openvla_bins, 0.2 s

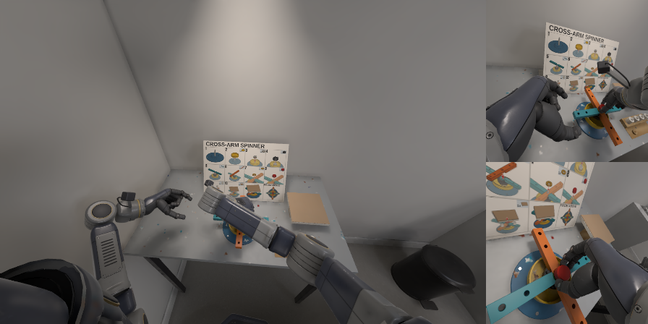R -7 223 684, -1 75 66, 84 -35 41, 27, tips 18 24 125, 25 65 126, 7 67 125, -10 42 56, -22 42 51. L -213 166 600, 80 48 35, -7 65 -75, 41, tips 15 -8 125, 15 -85 126, 6 -43 74, -10 -41 66, -21 -39 60. Base. Camera 710, 0 -76 -65

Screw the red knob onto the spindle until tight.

128 128 128 128 71 80 90 128 125 128 127 132 128 128 130 128 128 127 129 128 128 129 128 128 128 128 128 128 108 128 128 128 128 128 128 128 128 128 128 128 128 128 128 128 128 128 128
